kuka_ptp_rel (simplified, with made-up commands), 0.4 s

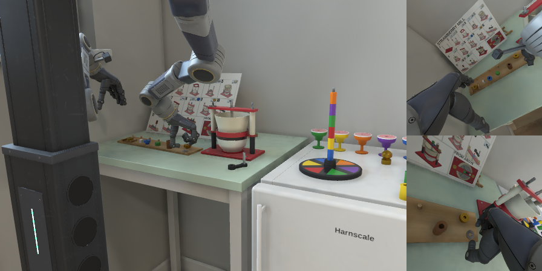R joints -27 52 -80 39 19 -78 112, 491 102 873, 2 -1 -100, 86 -51 2, 21, tips 16 22 106, 17 72 108, 6 43 74, -10 40 66, -21 39 60. L joints -40 8 82 119 17 -92 -39, 383 341 1034, 0 0 -100, -100 0 0, 96, tips 15 12 123, 21 -106 124, 4 -106 125, -13 -107 122, -28 -104 102. Torso joints 752. Base. Camera -564 -655 1218, 82 53 -23, 53 -85 -3

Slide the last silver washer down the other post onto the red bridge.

R: PTP_REL {A1 -0.74, A2 -0.15, A3 0.23, A4 -1.59, A5 0.02, A6 1.09, A7 -0.01}
R: GRIP(21.5)
L: PTP_REL {A1 0.08, A2 0.05, A3 -0.02, A4 -0.02, A5 -0.01, A6 -0.02, A7 -0.06}
